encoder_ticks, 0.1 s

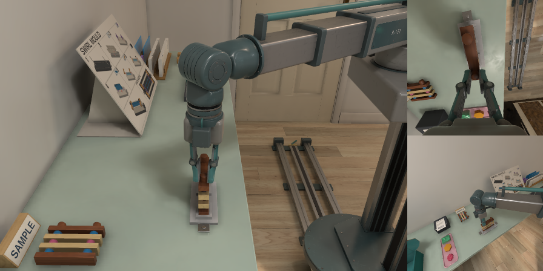R joints -39 92 155 151 0 -92 -44, 646 480 110, 0 0 -100, -99 13 0, 16. Torso joints 680. Camera 649 1088 554, 0 -86 -50, -100 0 1
1606,3096,155,151,2048,999,1553,16,680

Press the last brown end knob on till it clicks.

1606,3094,154,151,2048,1000,1553,40,680
